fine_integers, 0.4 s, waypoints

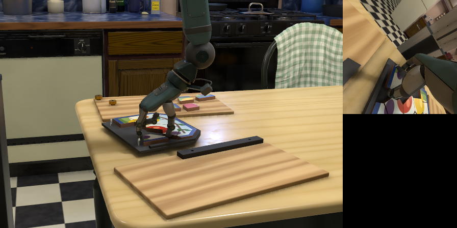R 379 29 786, -4 14 -99, -96 -30 -1, 40, tips 15 8 124, 15 84 126, 6 43 71. Base. Camera 409 -1138 1198, 1 96 -29, 100 0 2
37874,2859,78647,-24525,18086,1716,4028,1510,825,12447,1477,8445,12552,608,4261,7068,0,0,0

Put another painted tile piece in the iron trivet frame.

37528,3115,79708,-23646,17489,-476,4050,1509,741,12450,1481,8469,12552,608,4364,7404,-1,0,4
